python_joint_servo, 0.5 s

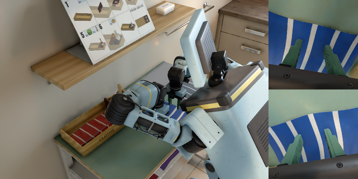R joints 129 19 -85 119 95 -94 6, 391 -22 38, 0 0 -100, -100 -8 -1, 45. L joints -21 143 64 133 106 -69 3, 380 143 37, 1 0 -100, 100 9 1, 45. Torso joints 248. Base. Camera -272 959 1052, 56 -56 -61, -73 -68 -4
right.servo_j([2.253, 0.323, -1.479, 2.070, 1.653, -1.641, 0.099])
right.gripper.move(0.045)
left.servo_j([-0.363, 2.491, 1.114, 2.325, 1.845, -1.210, 0.045])
left.gripper.move(0.045)
torso.move(0.248)
base.move(0.000, 0.000, 0.000)

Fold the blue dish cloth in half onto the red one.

right.servo_j([2.223, 0.325, -1.510, 2.080, 1.609, -1.618, 0.113])
left.servo_j([-0.438, 2.486, 1.127, 2.333, 1.770, -1.217, 0.076])
